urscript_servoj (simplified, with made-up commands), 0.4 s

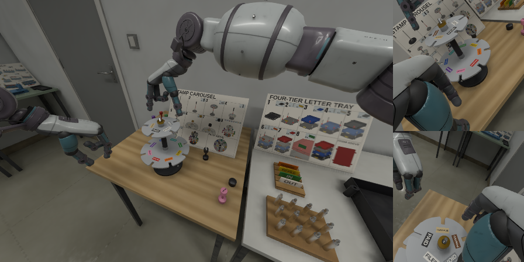R joints 139 4 -86 82 117 -65 -8, 624 318 284, -18 -6 -98, 3 100 -7, 78, tips 22 -8 153, 21 127 154, 9 54 93. L joints 99 122 -65 137 111 -45 -11, 419 463 169, -3 -6 -100, -91 41 0, 14, tips 22 -34 153, 23 -82 155, 9 -54 93. Torso joints 289. Base. Head 22 35. Camera 256 35 496, 76 31 -57, 38 -92 0
right: servoj([2.4220, 0.0697, -1.4979, 1.4282, 2.0371, -1.1405, -0.1362])
right: rq_move(88)
right: set_thumb([0.022, -0.008, 0.153])
right: set_index([0.021, 0.127, 0.154])
right: set_middle([0.009, 0.054, 0.093])
left: servoj([1.7339, 2.1354, -1.1431, 2.3876, 1.9447, -0.7915, -0.2000])
left: rq_move(226)
left: set_thumb([0.022, -0.034, 0.153])
left: set_index([0.023, -0.082, 0.155])
left: set_middle([0.009, -0.054, 0.093])
set_torso([0.289])
set_base([0.000, 0.000, 0.0000])
set_head([0.3916, 0.6094])

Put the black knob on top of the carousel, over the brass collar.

right: servoj([2.3709, 0.2137, -1.4939, 1.4967, 2.0215, -1.1089, -0.2300])
right: rq_move(139)
right: set_thumb([0.021, 0.010, 0.153])
right: set_index([0.021, 0.111, 0.155])
right: set_middle([0.009, 0.054, 0.092])
left: servoj([1.7294, 2.1326, -1.1504, 2.3873, 1.9377, -0.7854, -0.1994])
left: rq_move(225)
set_torso([0.292])
set_base([0.000, 0.000, -0.0001])
